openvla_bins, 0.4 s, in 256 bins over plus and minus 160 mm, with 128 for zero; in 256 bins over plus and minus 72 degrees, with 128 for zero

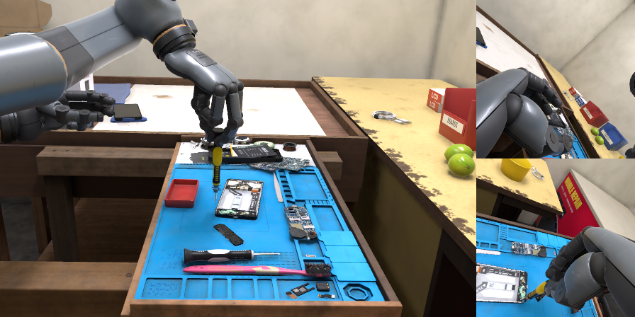R -30 -37 688, 2 94 35, 85 16 -50, 4, tips 17 35 123, 24 55 124, 6 56 124, -14 43 56. L -236 -82 764, 99 11 -2, -6 40 -91, 42, tips 17 -17 124, 26 -76 124, 6 -75 124, -13 -41 66. Camera 353, 3 -93 -36

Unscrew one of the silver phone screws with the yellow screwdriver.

129 128 127 128 129 129 0 128 125 129 128 129 128 128 129 128 128 128 128 128 128 128 128 128 128 111 128 128 128 128 128 128 128 128 128 128 128 128
